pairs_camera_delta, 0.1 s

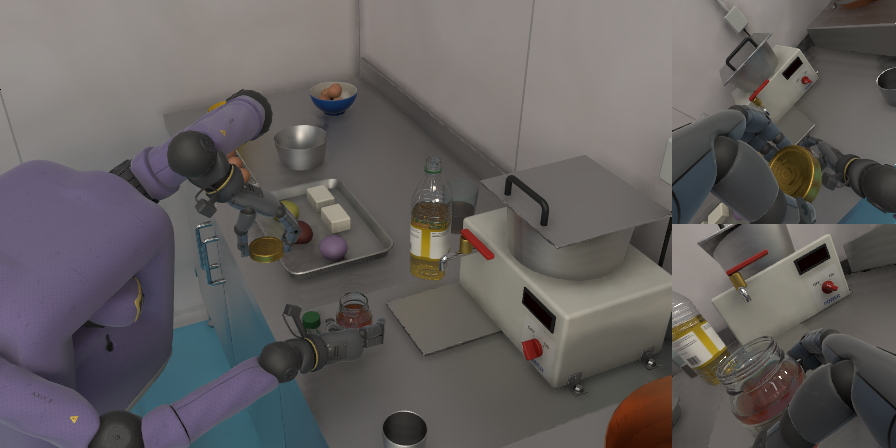R 37 193 1416, 21 -20 96, 98 8 -20, 82, tips 17 -8 105, 26 90 106, 7 90 106. L -114 35 1214, 3 84 55, -97 16 -20, 51, tips 17 -6 106, 26 -72 106, 7 -72 106. Camera 978, -4 -84 -55

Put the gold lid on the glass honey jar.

R: grip=-9 thumb thumb_x=+0 thumb_y=+7 thumb_z=+1 index index_x=+0 index_y=-5 index_z=+0 middle middle_x=+0 middle_y=-5 middle_z=+0 | L: position x=+0 y=+0 z=+0 rotation rx=+0.1 ry=-0.1 rz=+0.0 grip=-15 thumb thumb_x=+2 thumb_y=-33 thumb_z=-6 index index_x=+0 index_y=+23 index_z=-6 middle middle_x=+0 middle_y=+13 middle_z=-2
